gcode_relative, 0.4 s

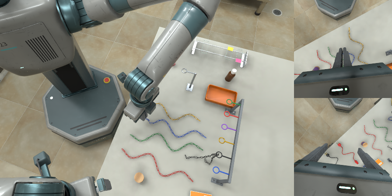R 640 63 177, 0 0 -100, 0 100 0, 128. L 443 307 66, 1 0 -100, -54 84 -1, 5. Camera 678 240 797, -38 13 -92, 35 94 -1

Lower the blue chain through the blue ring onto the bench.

T2 G91 G1 X30.9 Y48.0 Z69.9 A0.5 B-1.8 C-0.1 S0.0
